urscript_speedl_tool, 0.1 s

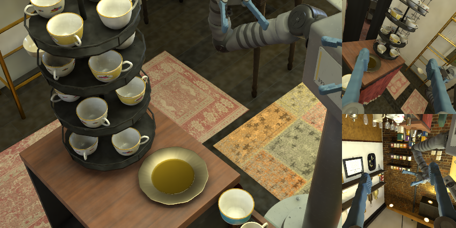R 162 1181 1405, 24 13 -96, 94 20 26, 124. L 325 1016 1043, -95 19 24, 17 -32 93, 124. Camera 1480, -5 75 66, 100 6 0

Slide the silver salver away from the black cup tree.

speedl(in_tool([0.011, -0.007, 0.006, 0.00, 0.02, -0.06]), a=5) # right
rq_move(82) # right
speedl(in_tool([0.000, 0.000, 0.000, 0.00, 0.00, 0.00]), a=5) # left
rq_move(0) # left
